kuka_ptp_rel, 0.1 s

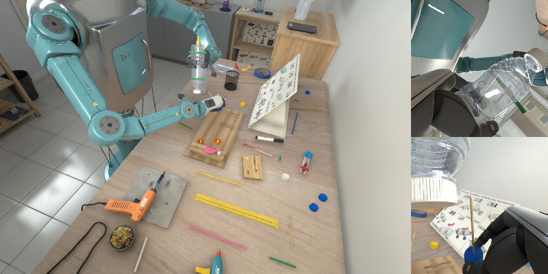R joints 52 26 -78 90 11 -10 68, 501 74 894, 12 67 -73, 73 45 53, 16, tips 14 24 124, 15 65 126, 6 44 66. L joints 57 58 -79 109 5 53 -39, 398 70 1076, 51 -81 29, 86 51 -7, 23, tips 20 -27 124, 21 -66 125, 4 -63 124. Torso joints 326. Base. Camera 666 -668 1471, -19 67 -72, 94 34 7

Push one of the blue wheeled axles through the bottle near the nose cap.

R: PTP_REL {A1 -1.12, A2 -0.22, A3 2.09, A4 -1.09, A5 -2.28, A6 3.17, A7 -1.70}
R: GRIP(0.5)
R: SET_thumb({thumb_x -0.1, thumb_y 1.4, thumb_z 0.0})
R: SET_index({index_x 0.1, index_y -1.5, index_z -0.7})
L: PTP_REL {A1 -0.08, A2 -0.41, A3 -0.05, A4 -0.28, A5 -0.09, A6 -0.11, A7 -0.09}
L: GRIP(7.3)
